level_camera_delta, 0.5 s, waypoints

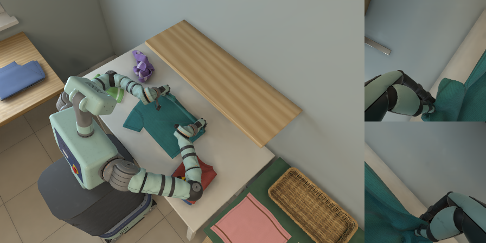R 119 1234 707, 30 92 26, 69 -40 60, 0, tips 12 32 105, 18 39 105, 3 39 106. L -87 1180 898, 8 92 38, -70 33 -63, 0, tips 11 -35 105, 18 -43 106, 3 -39 105. Base. Camera 1276, 0 86 51, 100 0 0

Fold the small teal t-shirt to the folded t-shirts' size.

R490507491512501487500t506538477i497478486m502487491 L471533477501498479500t507462477i496527485m501512492 B500500500
